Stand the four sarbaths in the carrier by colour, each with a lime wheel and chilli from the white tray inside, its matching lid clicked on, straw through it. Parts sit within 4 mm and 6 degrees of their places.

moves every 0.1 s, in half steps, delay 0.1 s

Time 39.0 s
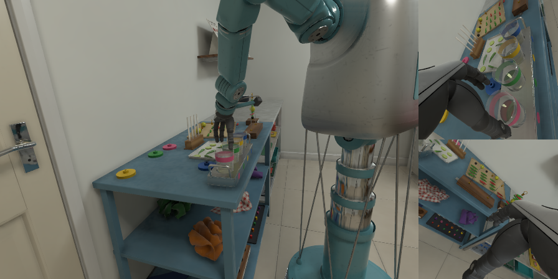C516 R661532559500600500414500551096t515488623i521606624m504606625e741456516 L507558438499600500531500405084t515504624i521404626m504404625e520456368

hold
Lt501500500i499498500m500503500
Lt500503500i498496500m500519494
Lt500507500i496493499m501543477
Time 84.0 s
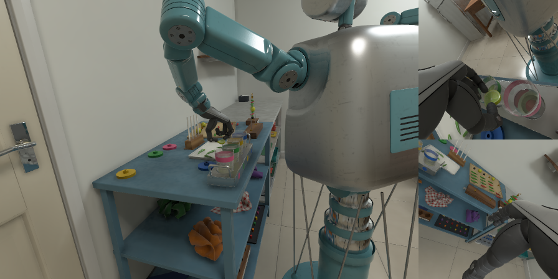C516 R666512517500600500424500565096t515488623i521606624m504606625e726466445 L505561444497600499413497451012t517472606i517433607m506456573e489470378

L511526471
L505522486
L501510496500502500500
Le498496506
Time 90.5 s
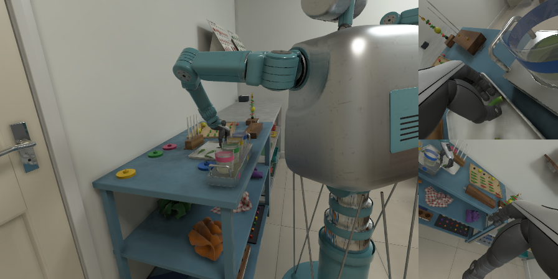C516 R665512517500600500424500565096t515488623i521606624m504606625e726466445 L511590522500600499443500418021t515471625i521436625m504435625e482493454

L500506500t499500500
hold
Lt499498500m500502500
L498504499t499494500i500504501m500505500
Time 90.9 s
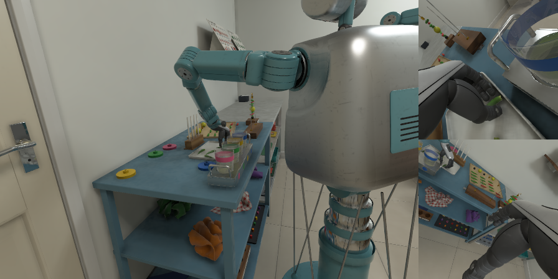C516 R665512517500600500424500565096t515488623i521606624m504606625e726466445 L511590522500600499443500418021t516472625i521436625m504436625e483492455

Lm500505500
Lt499494500i500505500m500505500
L498504499t500494500i500507500m500505500
Lt500495500i500507500m500505500
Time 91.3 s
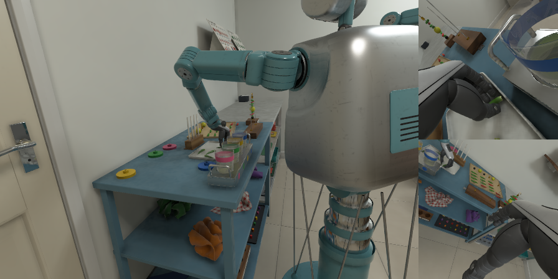C516 R665512517500600500424500565096t515488623i521606624m504606625e726466445 L511590523500600500443500418012t515467625i521439626m504440625e483492455

Lt500494500i500507500m500505500
Lt500493499i500508499m500506499
Li500509498m500507499
Lt500497499i500505499m500507499
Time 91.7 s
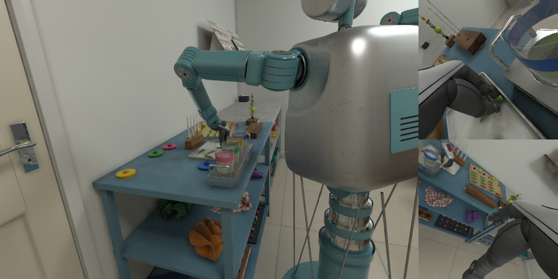C516 R665512517500600500424500565096t515488623i521606624m504606625e726466445 L511590523500600500443500418006t515465626i522444627m504444626e483492455

Lt500492498i499506498m500503498
Lt500490498i499507498
Lm500502498
L500500497
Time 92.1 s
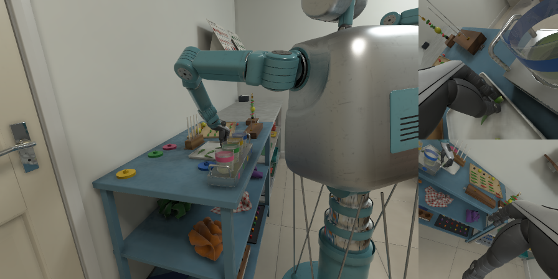C516 R665512517500600500424500565096t515488623i521606624m504606625e726466445 L511590523500600500443500418005t515466626i522445627m504446626e483492455

L500494497
L500482497e493492485
L500470500
L500462500
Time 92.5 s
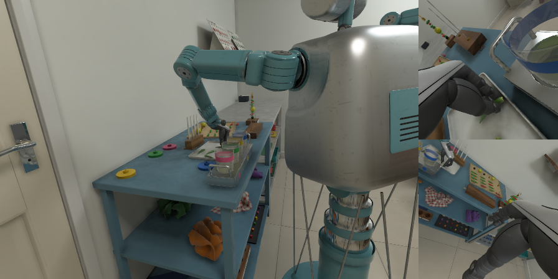C516 R665512517500600500424500565096t515488623i521606624m504606625e726466445 L511588522500600500443500418005t515465626i522446627m504445626e482491454

L500460500
L500472500e494488484
Le496500492
hold
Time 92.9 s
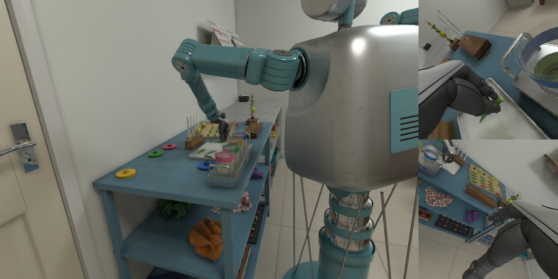C516 R665512517500600500424500565096t515488623i521606624m504606625e726466445 L511580522500600500443500418005t515465626i522446627m504445626e481486451

hold
hold
hold
L501474498496498492500
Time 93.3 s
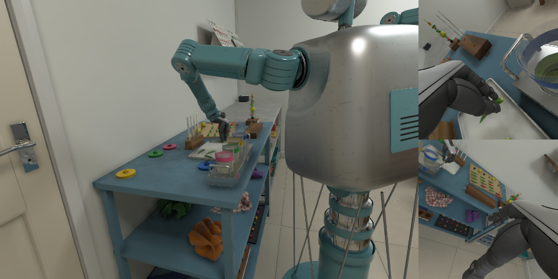C516 R665512517500600500424500565096t515488623i521606624m504606625e726466445 L511580522500600500443500418005t515465626i522446627m504445626e481487451

L503448495493496483500
L508434489488492475500
L514432480483490471500
L521438473483490469500
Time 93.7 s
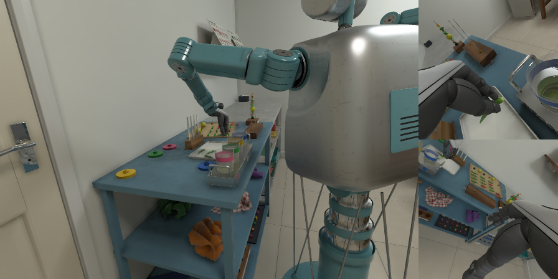C516 R665512517500600500424500565096t515488623i521606624m504606625e726466445 L513569520514599493447502415005t515465626i522446627m504445626e479486446

L526448467483488469500
L530456460481488467500e490494466
L535462456481490467500e490498466
L540468450483490469500
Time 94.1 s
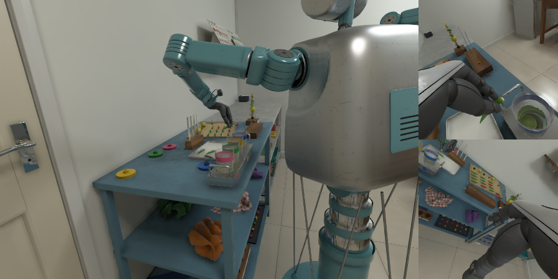C516 R665512517500600500424500565096t515488623i521606624m504606625e726466445 L519558512537591483455502411005t515465626i522446627m504445626e477484438

L541476448483490469500e483522454
L535502456485492473500
L524528468488494479500
L513538485494496488500
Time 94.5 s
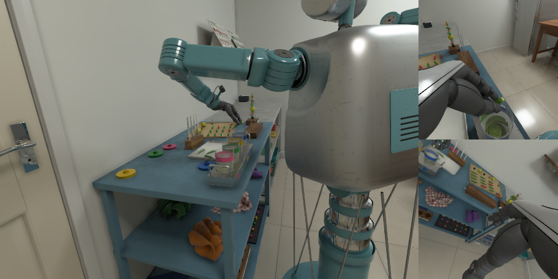C516 R665512517500600500424500565096t515488623i521606624m504606625e726466445 L528555502557579477461500408005t515465626i522446627m504445626e474488430

L505536493
L500522500
hold
hold
